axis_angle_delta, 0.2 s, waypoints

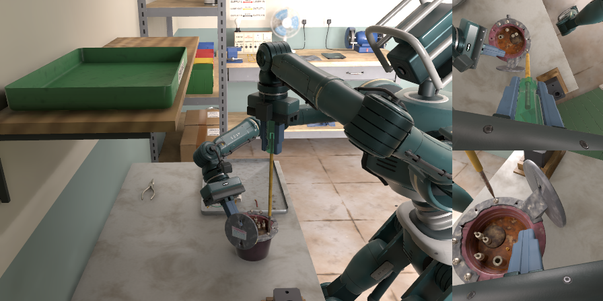R 495 39 100, -37 62 -69, 80 59 10, 0. L 419 80 335, -1 0 -100, -73 69 0, 23. Base. Camera 568 956 703, -5 -92 -39, -100 5 -1

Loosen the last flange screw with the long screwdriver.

right position: 0.0 -0.1 -0.6; rotation: -0.99 0.10 -0.12 0.7
left position: 0.2 -0.1 0.0; rotation: -0.02 -0.01 -1.00 25.5; gripper: 0.0
